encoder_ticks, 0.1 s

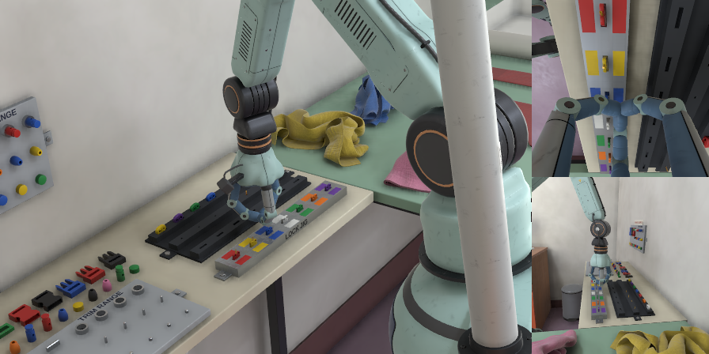R joints 29 36 114 10 23 8, 371 -225 38, 1 -1 -100, 69 -72 1, 0, tips 0 -6 132, 6 4 133, -6 3 132. Torso joints 277. Base. Camera -176 1067 855, 34 -82 -46, -94 -34 -7
2381,2457,3344,2156,2310,2143,0,0,-6,132,6,4,133,-6,3,132,277,0,0,2048

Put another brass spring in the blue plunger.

2385,2450,3374,2164,2292,2131,0,0,-1,129,-3,-3,125,2,-1,126,277,0,0,2048
